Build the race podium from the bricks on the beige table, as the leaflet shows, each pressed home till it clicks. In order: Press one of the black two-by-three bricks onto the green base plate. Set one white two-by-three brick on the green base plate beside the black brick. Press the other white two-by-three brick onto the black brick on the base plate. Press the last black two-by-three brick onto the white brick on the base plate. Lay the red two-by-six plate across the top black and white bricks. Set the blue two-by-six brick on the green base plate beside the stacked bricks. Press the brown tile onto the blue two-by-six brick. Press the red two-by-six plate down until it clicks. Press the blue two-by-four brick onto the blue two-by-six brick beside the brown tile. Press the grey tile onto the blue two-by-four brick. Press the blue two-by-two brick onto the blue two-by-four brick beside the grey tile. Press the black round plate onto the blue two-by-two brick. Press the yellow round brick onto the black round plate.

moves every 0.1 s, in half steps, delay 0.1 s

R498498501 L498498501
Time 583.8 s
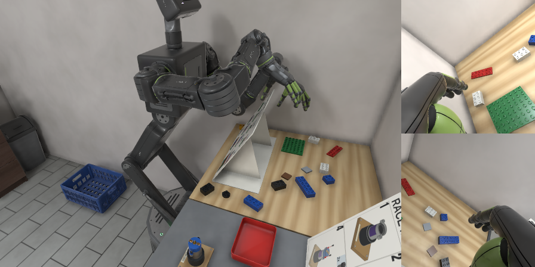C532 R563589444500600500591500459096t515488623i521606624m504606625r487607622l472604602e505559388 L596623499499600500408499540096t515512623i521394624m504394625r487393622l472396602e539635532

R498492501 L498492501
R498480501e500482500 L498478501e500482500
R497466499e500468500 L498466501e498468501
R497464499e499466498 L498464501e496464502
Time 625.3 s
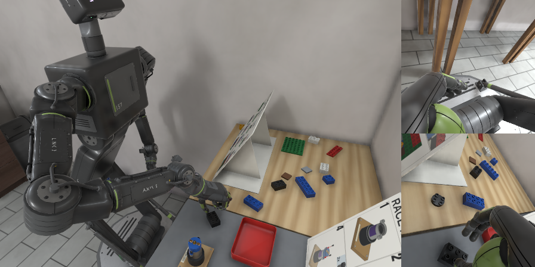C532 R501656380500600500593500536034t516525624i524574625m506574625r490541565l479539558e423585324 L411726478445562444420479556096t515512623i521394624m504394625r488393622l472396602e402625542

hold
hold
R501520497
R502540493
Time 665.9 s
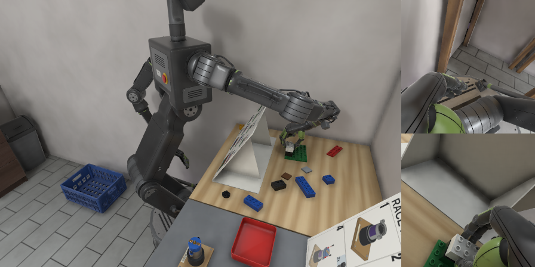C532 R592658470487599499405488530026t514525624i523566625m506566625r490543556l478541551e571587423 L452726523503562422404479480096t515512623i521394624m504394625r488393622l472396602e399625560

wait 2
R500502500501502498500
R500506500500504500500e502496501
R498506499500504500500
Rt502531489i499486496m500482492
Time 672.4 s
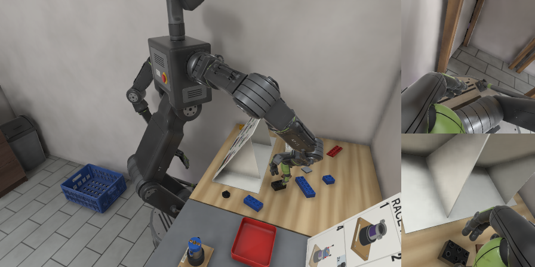C532 R566659419500600500472500596043t515518624i524576625m506576625r490540566l479540559e529558381 L452726523503562422404479480096t515512623i521394624m504394625r488393622l472396602e400625560

R499524502
hold
hold
hold
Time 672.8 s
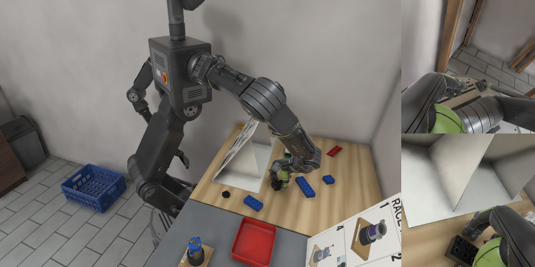C532 R566665418500600500473500596043t515518624i524576625m506576625r490540566l479540559e532560382 L452726523503562422404479480096t515512623i521394624m504394625r488393622l472396602e400625560

Rt500504500i500495500m500495500
R504498502
Rt500504500i500495500m500495500
R501498503t500504500i500495500m500495500
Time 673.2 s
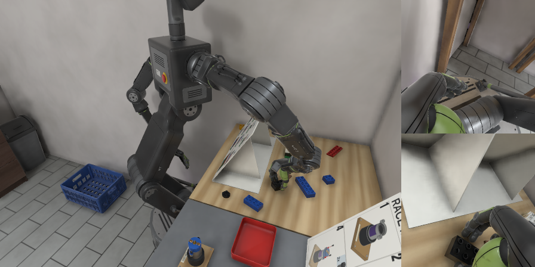C532 R566665418500600500473500596037t515521624i524572625m506572625r490540566l479540559e532560382 L452726523503562422404479480096t515512623i521394624m504394625r488393622l472396602e400625560

Ri500495500m500495500
Rt500503500i500495500m500495500
Rt500499500i500494500m500494500
Rt501511498i499495499m500495498r500500499
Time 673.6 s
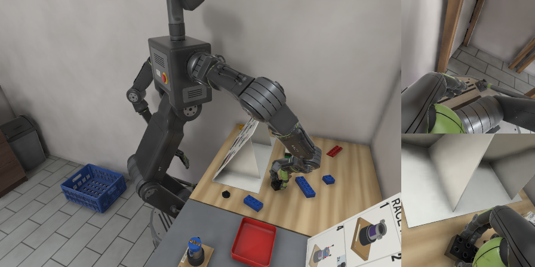C532 R567665419501600500473500596029t515523624i524567626m506567626r490540566l479540559e532560382 L452726523503562422404479480096t515512623i521394624m504394625r488393622l472396602e400625560

Rt502524493i498490496m500491495r500500497l500500498
Rt504535488i498487495m499487494
R501496503t503532488i498486495m499487494r500500497l501500497
R501480503t503532489i498484495m499485494r500500497
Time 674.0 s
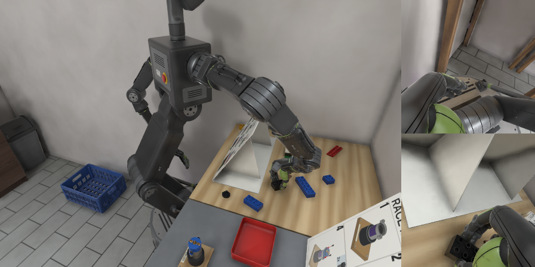C532 R567665418501600500473500596026t515525624i524566625m506566625r490540563l479540557e532560382 L452726523503562422404479480096t515512623i521394624m504394625r488393622l472396602e400625560

R502458505500498500500t503531489l501501498
R508434515500494500500r500500497l500500498
R515424532500488500500
R527440558500476500500r500501497l500500498
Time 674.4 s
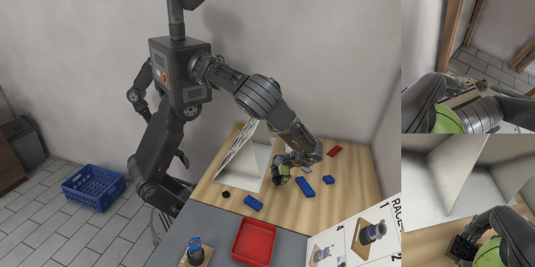C532 R567657420501600500471500596026t515525624i524566625m506566625r490540561l479540555e528557380 L452726523503562422404479480096t515512623i521394624m504394625r488393622l472396602e400625560

R538466581499466502500
R546484596499460502500
R548490597500460500500r500501498l500501498
R546490596502460501500
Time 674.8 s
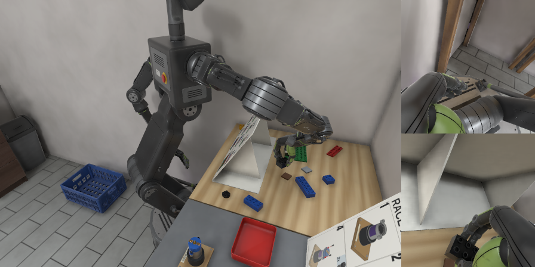C532 R574648435500600500450500587025t515525624i524566625m506566625r490541558l479540553e536562383 L452726523503562422404479480096t515512623i521394624m504394625r488393622l472396602e400625560

R542490595502460501500
R543490597501460498500r499501499l500501499
R543490597501460498500
R544490596500460500500
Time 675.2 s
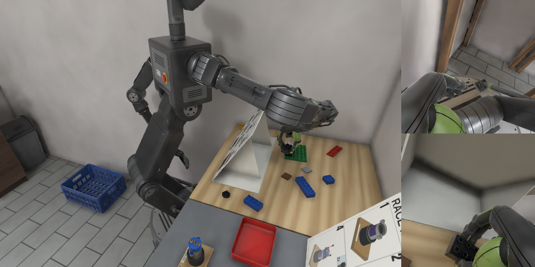C532 R583646455500600501427499568025t515525624i524566625m506566625r490542556l478541551e553573395 L452726523503562422404479480096t515512623i521394624m504394625r488393622l472396602e400625560

R544492596500460500500
R541500592500462500500
R537510583500466500500e553520600
R523522556500476500500
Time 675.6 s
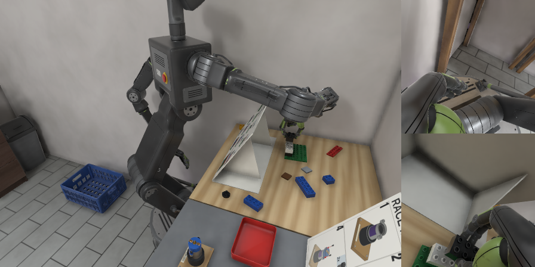C532 R593645475499600502410499543025t515525624i524566625m506566625r490542556l478542551e568581416 L452726523503562422404479480096t515512623i521394624m504394625r488393622l472396602e400625560

R510530525
R500522504501498498500
R498508499
hold
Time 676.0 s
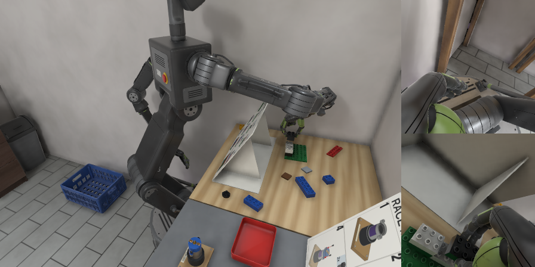C532 R596651483499600501406498533025t515525624i524566625m506566625r490542556l478542551e573584426 L452726523503562422404479480096t515512623i521394624m504394625r488393622l472396602e399625560

hold
hold
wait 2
R498498499
hold
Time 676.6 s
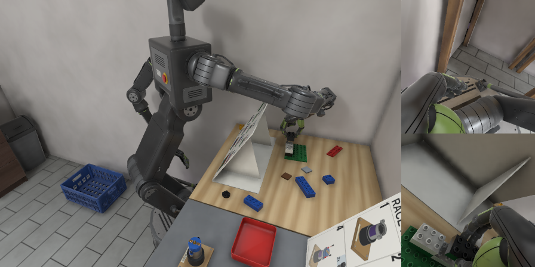C532 R596651483499600502406499533025t515525624i524566625m506566625r490542556l478542551e573584426 L452726523503562422404479480096t515512623i521394624m504394625r488393622l472396602e399625560

hold
hold
R497512501496498500500
R496524500492498498500
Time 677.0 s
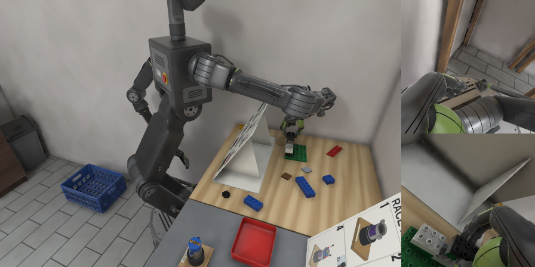C532 R596651483500600502406499533025t515525624i524566625m506566625r490542556l478542551e573584426 L452726523503562422404479480096t515512623i521394624m504394625r488393622l472396602e399625560

R496528498495498497500
R497524496
R497514496
hold
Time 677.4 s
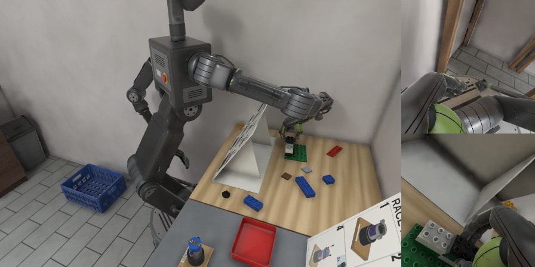C532 R595657482500600498405501532025t515525624i524566625m506566625r490542556l478542551e573586427 L452726523503562422404479480096t515512623i521394624m504394625r488393622l472396602e400625560

hold
R500502500
R500506500
R500506500
hold
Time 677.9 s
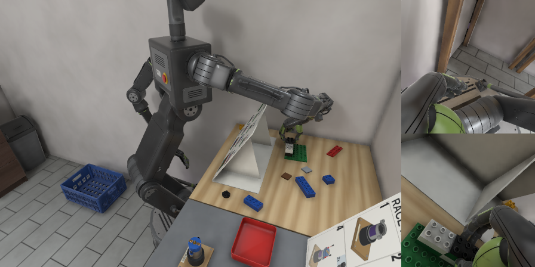C532 R595658482501600498405501532025t515525624i524566625m506566625r490542556l478542551e572587427 L452726523503562422404479480096t515512623i521394624m504394625r488393622l472396602e399625560

hold
R499508502
R499512502
R500518500
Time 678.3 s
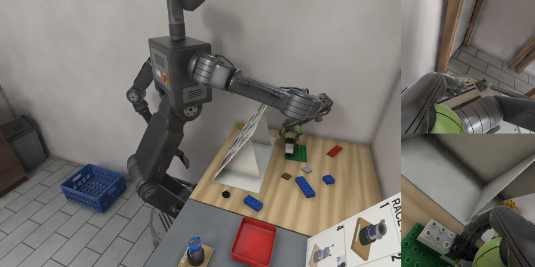C532 R595658482501600499405501532025t515525624i524566625m506566625r490542556l478542551e572587427 L452726523503562422404479480096t515512623i521394624m504394625r488393622l472396602e400625560

R500522500
R500526500
R500526500t502531488m499486495r500501500
R498526499
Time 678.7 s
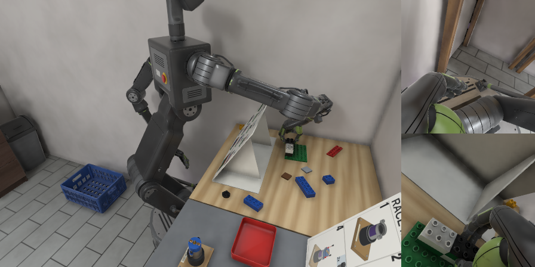C532 R595659482501600499405501532025t515525624i524565625m506565624r490542556l478542551e572588428 L452726523503562422404479480096t515512623i521394624m504394625r488393622l472396602e400625560

R500522500
R500508500
R500494500
R500494500
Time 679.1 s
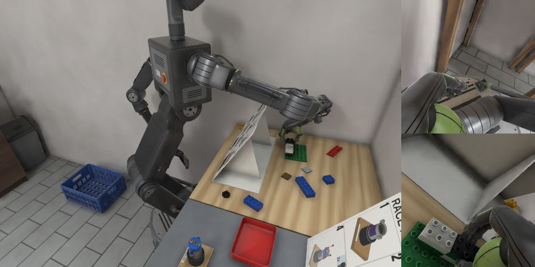C532 R595659482501600499405501532025t515525624i524565625m506565625r490543556l478542551e572588428 L452727523503562422404479480096t515512623i521394624m504394625r488393622l472396602e400625560

Rt504531489m500485494
hold
hold
hold
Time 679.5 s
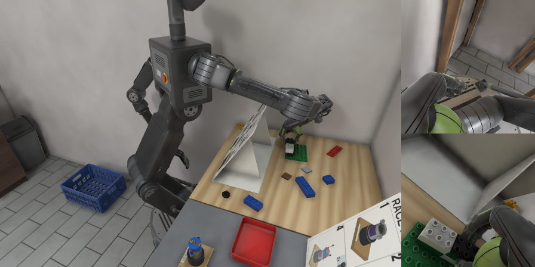C532 R595659482501600499405501532026t515525624i524566625m506566625r490543556l478542551e572588428 L452726523503562422404479480096t515512623i521394624m504394625r488393622l472396602e399625560

hold
Rt502524493i498488497m500488496
Rt501508498i499496499m500496499
Rt500499500i500501500m500501500
Rt500497500i500503500m500503500
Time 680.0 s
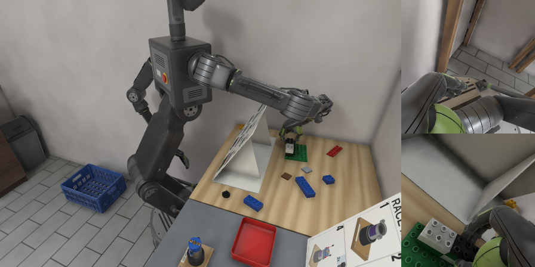C532 R595659482501600499405501532027t515524624i523566625m506566625r490543556l478542551e572588428 L452726523503562422404479480096t515512623i521394624m504394625r488393622l472396602e399625560

Rt500496500i500505500m500505500
Rt500495500i500507500m500508500r500498504l500498504
Rt500497500m500506500r500499504l500499503
Rt500499500i500503500m500503500r500498507l501498506
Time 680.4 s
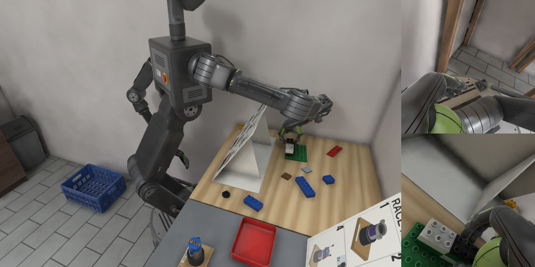C532 R595659482501600499405501532038t515519624i524572625m506573625r490542558l478541553e572588428 L452726523503562422404479480096t515512623i521394624m504394625r488393622l472396602e399625560

Rl501500503
Rr500500504l500500503
R499496502r500500502l500500502
R499486502r500500502
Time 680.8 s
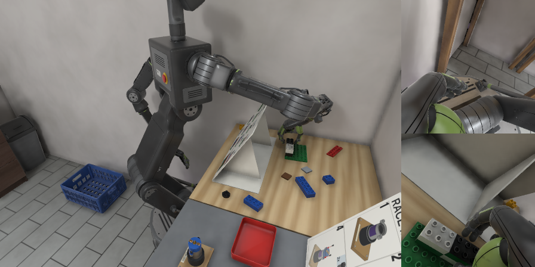C532 R595659482501600498405501532040t515519624i524574625m506574625r490541564l478540557e572587428 L452726523503562422404479480096t515512623i521394624m504394625r488393622l472396602e399625560

R499474502e504482496
R500468500499500502500r500500502l500500501
R500472500r500500501
R500484500
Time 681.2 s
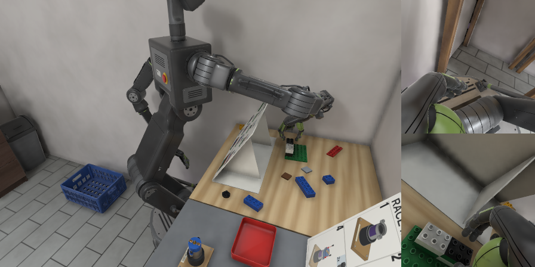C532 R595654482500600498405501532040t515519624i524574625m506574625r490540566l478540559e573585427 L452726523503562422404479480096t515512623i521394624m504394625r488393622l472396602e399625560

R500492500l501499501
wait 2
R499500502
Rt500497501i500505501m499496498
Rt499488502i497515502m499483487
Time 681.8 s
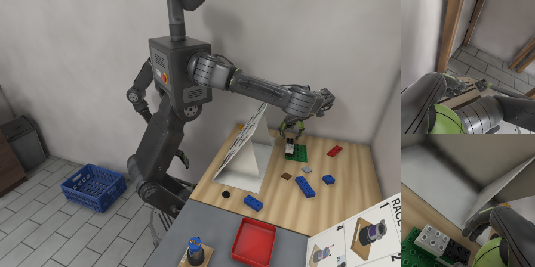C532 R595652481500600498405500532040t515519624i524574625m506574625r490540566l479539560e573584426 L452726523503562422404479480096t515512623i521394624m504394625r488393622l472396602e399625560

Rt500478501i495523500m499471467
Rt500475499i493522498m500476458
Rt500480497i494517496m501488465
Rm501497485
